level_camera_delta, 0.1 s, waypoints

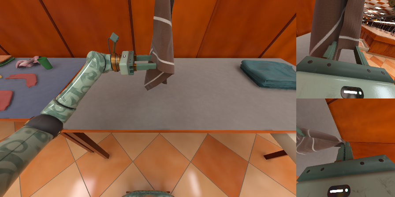R 58 -56 399, 12 50 86, 8 -87 49, 2. L 16 195 375, 100 1 6, 6 0 -100, 55. Base. Head 0 48. Camera 1220, 0 74 67, 100 0 0

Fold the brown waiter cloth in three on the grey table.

R500500501500500501501 L498500504500500500471 B500500500 E499499
